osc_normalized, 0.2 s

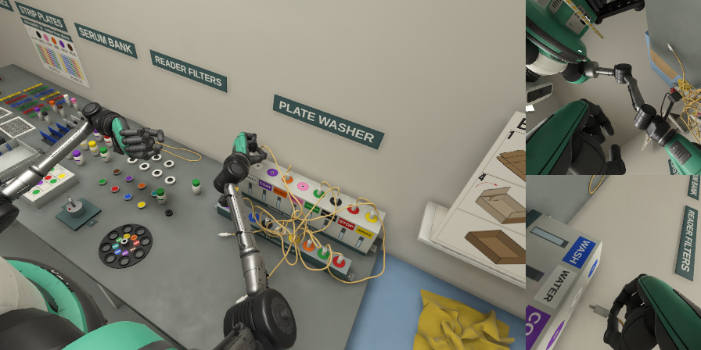R 684 9 182, 88 -37 -28, 39 92 1, 0, tips 18 38 107, 19 52 108, 7 45 62, -10 43 55, -22 42 50. L 465 171 278, 54 -84 10, 84 54 0, 6, tips 17 -32 106, 18 -62 108, 6 -44 74, -10 -40 66, -21 -39 59. Base. Camera 77 -306 754, 63 32 -70, 51 -86 7

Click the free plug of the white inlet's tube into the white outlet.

[0.000, 0.000, 0.000, 0.000, 0.000, 0.000, 1.00, 0.000, 0.000, 0.000, 0.000, 0.000, 0.000, 0.000, 0.000, 0.000, 0.000, 0.000, 0.000, 0.000, 0.000, 0.000, 0.000, 0.000, 0.000, 0.000, 0.000, 0.000, 0.88, 0.000, 0.000, 0.000, 0.000, 0.000, 0.000, 0.000, 0.000, 0.000, 0.000, 0.000, 0.000, 0.000, 0.000, 0.000, 0.000, 0.000, 0.000]
